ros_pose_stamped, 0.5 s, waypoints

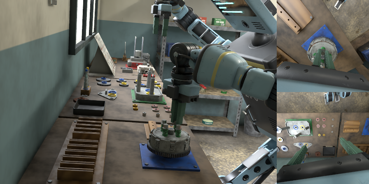R 458 -295 362, 0 0 -100, 0 100 0, 110. L 545 185 122, 0 -2 -100, -41 91 -2, 12. Base. Camera 945 1064 434, -28 -93 -24, -96 27 8
right_pose: {position: {x: 0.4580, y: -0.2952, z: 0.3621}, orientation: {x: 0.000, y: 1.000, z: 0.000, w: 0.000}}
right_gripper: {position: 0.1100}
left_pose: {position: {x: 0.5448, y: 0.1846, z: 0.1220}, orientation: {x: 0.211, y: -0.977, z: 0.009, w: 0.003}}
left_gripper: {position: 0.0117}
base: {forward: 0.0000, left: 0.0000, turn_left: 0.000}

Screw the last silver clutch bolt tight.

right_pose: {position: {x: 0.4584, y: -0.2952, z: 0.3614}, orientation: {x: 0.000, y: 1.000, z: -0.001, w: 0.000}}
left_pose: {position: {x: 0.5448, y: 0.1846, z: 0.1220}, orientation: {x: -0.344, y: -0.939, z: 0.006, w: -0.004}}
left_gripper: {position: 0.0000}
base: {forward: -0.0001, left: 0.0003, turn_left: 0.001}
